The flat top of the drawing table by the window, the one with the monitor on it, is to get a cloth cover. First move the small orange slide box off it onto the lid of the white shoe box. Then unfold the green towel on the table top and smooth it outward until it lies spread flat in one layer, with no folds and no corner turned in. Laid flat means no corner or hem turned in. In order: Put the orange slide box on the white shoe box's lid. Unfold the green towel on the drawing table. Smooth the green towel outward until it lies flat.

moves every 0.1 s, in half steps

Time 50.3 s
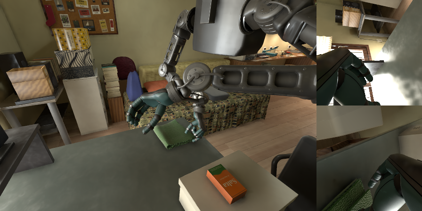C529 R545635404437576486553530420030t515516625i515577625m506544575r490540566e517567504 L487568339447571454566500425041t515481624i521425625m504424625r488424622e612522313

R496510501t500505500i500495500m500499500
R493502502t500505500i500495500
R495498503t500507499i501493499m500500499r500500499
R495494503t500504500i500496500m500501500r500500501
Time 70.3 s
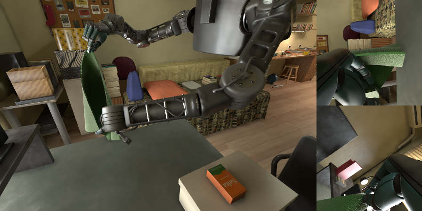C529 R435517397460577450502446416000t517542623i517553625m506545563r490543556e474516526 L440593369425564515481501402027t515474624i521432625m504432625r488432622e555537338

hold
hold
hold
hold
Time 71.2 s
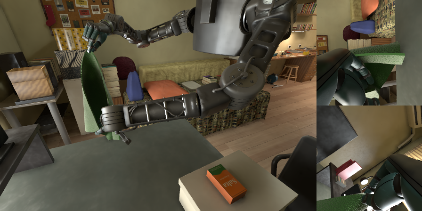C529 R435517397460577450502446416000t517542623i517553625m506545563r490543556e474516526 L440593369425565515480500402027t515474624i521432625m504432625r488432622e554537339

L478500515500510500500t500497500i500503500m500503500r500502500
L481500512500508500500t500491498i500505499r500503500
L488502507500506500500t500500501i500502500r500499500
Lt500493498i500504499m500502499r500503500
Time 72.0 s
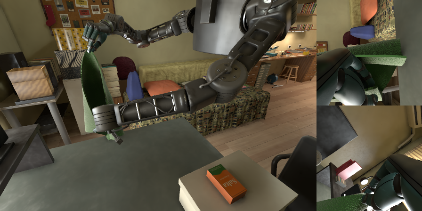C529 R435517397460577450502446416000t517542623i517553625m506545563r490543556e474516526 L436593372426564520474500404015t515467624i521437625m504437625r488438622e548535344

Lt500502501i500499500r500501500
Lt500501500i501500500m500501500r500499500
Lt500500501i500502501m500504501r500501500
Lt500494499i500503500m500501500r500503500
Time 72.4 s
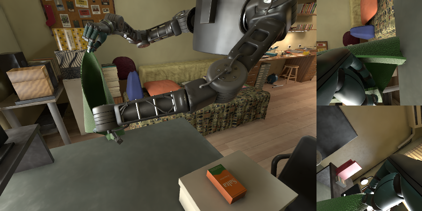C529 R435517397460577450502446416000t517542623i517553625m506545563r490543556e474516526 L436593372426564520474500403014t515468624i521438625m504438625r488439622e548535344

Lt500498500m500502500r500501500
Lt500492498i500505499m500503499r500505500
Lt500499501i500503500m500504500r500502500
L500500502t501493498i500504499m500502499r500504500
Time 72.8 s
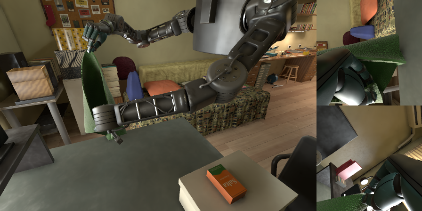C529 R435517397460577450502446416000t517542623i517553625m506545563r490543556e474516526 L436593372426564520474500404004t515461623i521443625m504442625r488443622e548535344

Lt502484494i499509497m500504498r500503500
Lt502481492i499511496m500505498r500504500
Lt502482492i499511496m500506498
L501500502t503477488i499513494m500507497
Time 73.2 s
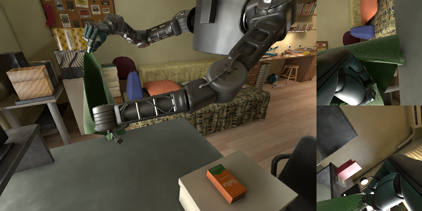C529 R435517397460577450502446416000t517542623i517553625m506545563r490543556e474516526 L436593372426564520474500404000t515459623i520446624m504443624r488446622e548535344

Lt503475488i500514494m501507497
Li500514494
R500498500 L500496498500498500500m501508497
R500488500 L502480490500492500500r500502500
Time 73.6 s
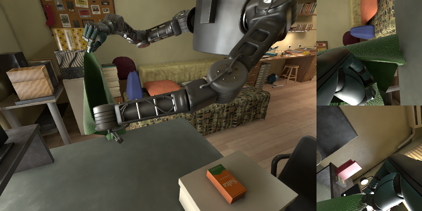C529 R435517397460577450502446416000t517542623i517553625m506545563r490543556e474516526 L436593373426564520474500403000t516458623i522446624m505443625r488447622e548535344

R500476500 L507462481500488500500t503475488e529490460
R500470500 L509452473500486500500
R500470500 L507450473500484500500
R500470500 L508452477502484500500i498515493m500509496
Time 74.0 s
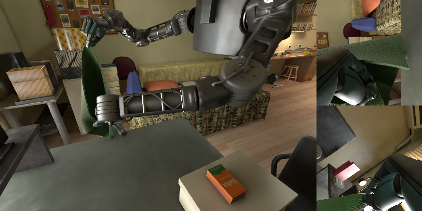C529 R435511397460577450502446416000t517542623i517553625m506545563r490543556e473514525 L437584367425565512484500401000t516457623i521446624m505443625r487448622e555533335

R500474500 L507456479502486500500
R498484500 L506472485500492500500
hold
R500498500
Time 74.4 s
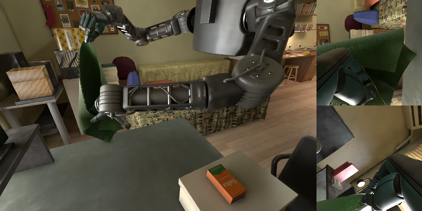C529 R435508397460577450502446416000t517542623i517553625m506545563r490543556e472513525 L438578364424565507491500400000t514457622i518446624m504443625r487448622e558531331

hold
hold
hold
hold
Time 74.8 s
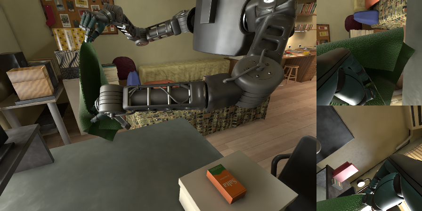C529 R435508397460577450502446416000t517542623i517553625m506545563r490543556e472513525 L438578364424564507491500400000t514457622i518446624m504443625r487448622e558531331

hold
hold
hold
hold
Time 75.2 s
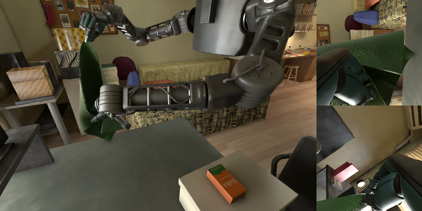C529 R435508397460577450502446416000t517542623i517553625m506545563r490543556e472513525 L438578364424564507491500400000t514457622i518446624m504443625r487448622e558531331

hold
R500500500
hold
hold
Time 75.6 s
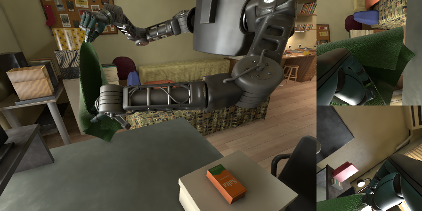C529 R435508397460577450502446416000t517542623i517553625m506545563r490543556e472513525 L438578364424564507491500400000t514457622i518446624m504443625r487448622e558531331

hold
hold
hold
hold
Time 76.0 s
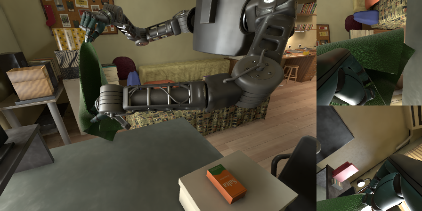C529 R435508397460577450502446416000t517542623i517553625m506545563r490543556e472513525 L438578364424564507491500400000t514457622i518446624m504443625r487448622e558531331

hold
hold
hold
hold
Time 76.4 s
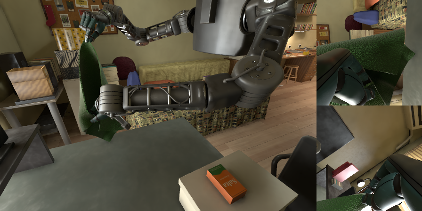C529 R435508397460577450502446416000t517542623i517553625m506545563r490543556e472513525 L438578364424564507491500400000t514457622i518446624m504443625r487448622e558531331

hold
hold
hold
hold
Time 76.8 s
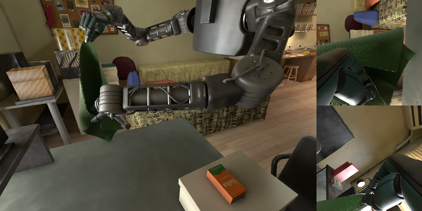C529 R435508397460577450502446416000t517542623i517553625m506545563r490543556e472513525 L438578364424564507491500400000t514457622i518446624m504443625r487448622e558531331

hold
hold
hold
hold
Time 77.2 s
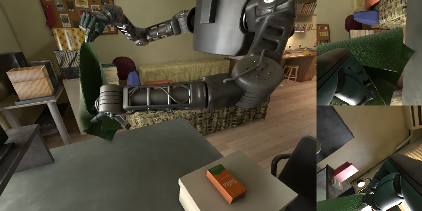C529 R435508397460577450502446416000t517542623i517553625m506545563r490543556e472513525 L438578364424564507491500400000t514457622i518446624m504443625r487448622e558531331

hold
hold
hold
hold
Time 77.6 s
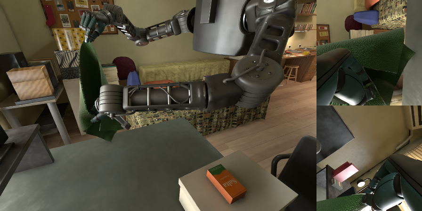C529 R435508397460577450502446416000t517542623i517553625m506545563r490543556e472513525 L438578364424564507491500400000t514457622i518446624m504443625r487448622e558531331

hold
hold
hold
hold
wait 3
